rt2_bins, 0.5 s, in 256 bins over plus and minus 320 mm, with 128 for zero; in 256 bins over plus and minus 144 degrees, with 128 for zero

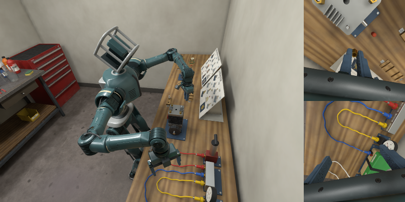R 452 -483 309, 12 -1 -99, 82 57 9, 110. L 475 95 255, 1 0 -100, -53 85 -1, 12. Base. Camera 548 -825 992, -27 73 -63, 96 28 -9

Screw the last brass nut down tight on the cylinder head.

0 128 128 128 128 128 128 0 119 111 132 128 128 164 254 128 128 128
